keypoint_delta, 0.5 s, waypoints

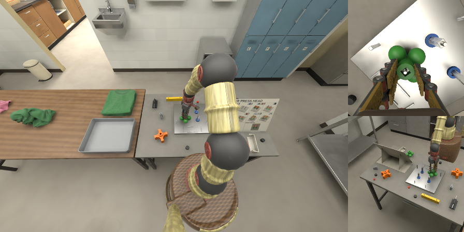R 103 831 553, -1 100 -1, 56 1 83, 34. Base. Camera 1740, 0 84 55, 100 0 0

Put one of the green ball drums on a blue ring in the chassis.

R500508500493500490507500510 B500500500
